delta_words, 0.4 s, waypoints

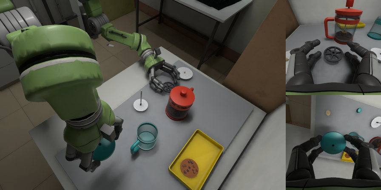R -87 386 132, 0 100 0, 49 0 87, 54, tips 19 -35 146, 18 35 147, -18 35 146, -18 -36 146. L 134 549 462, 56 24 -79, -82 0 -57, 69, tips 18 43 147, 18 -42 146, -18 -43 147, -18 43 146. Base. Camera 600, 3 81 59, 100 -4 0

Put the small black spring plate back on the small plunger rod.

R right 0 close 15t500508499i498488498m498489498r498513498 L right 1 near 2 close 12t500493500i500506500m500506500r500494500 B500500500
